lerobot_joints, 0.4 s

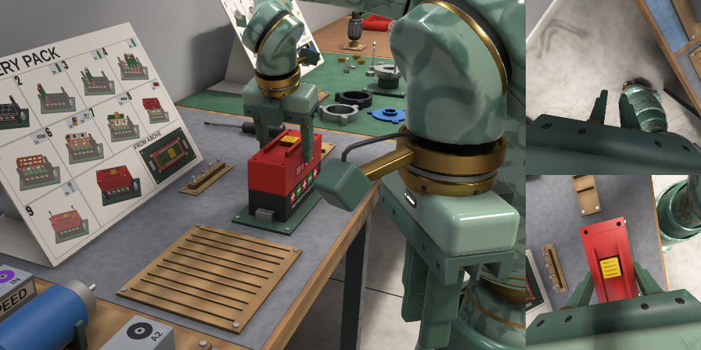R joints 114 14 -102 103 -112 113 -12, 421 -54 93, -12 -22 -97, -88 48 0, 66. L joints 91 96 -61 114 148 -134 78, 365 485 176, 0 0 -100, 14 -99 0, 21. Torso joints 238. Base. Camera 509 838 467, -5 -90 -42, -100 6 0
{"right_j1.pos": 113.9, "right_j2.pos": 14.1, "right_j3.pos": -101.6, "right_j4.pos": 102.8, "right_j5.pos": -111.6, "right_j6.pos": 113.0, "right_j7.pos": -12.1, "right_grip.pos": 60, "left_j1.pos": 91.2, "left_j2.pos": 95.5, "left_j3.pos": -61.2, "left_j4.pos": 114.4, "left_j5.pos": 148.0, "left_j6.pos": -133.6, "left_j7.pos": 77.7, "left_grip.pos": 20, "t1.pos": 238.2, "forward.pos": 0.0, "left.pos": 0.0, "turn_left.pos": 0.0}

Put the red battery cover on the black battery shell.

{"right_j1.pos": 113.9, "right_j2.pos": 14.0, "right_j3.pos": -101.9, "right_j4.pos": 102.6, "right_j5.pos": -111.5, "right_j6.pos": 113.1, "right_j7.pos": -12.4, "right_grip.pos": 73, "left_j1.pos": 91.2, "left_j2.pos": 95.5, "left_j3.pos": -61.2, "left_j4.pos": 114.4, "left_j5.pos": 148.0, "left_j6.pos": -133.6, "left_j7.pos": 77.7, "left_grip.pos": 20, "t1.pos": 238.3, "forward.pos": 0.0, "left.pos": 0.0, "turn_left.pos": 0.0}
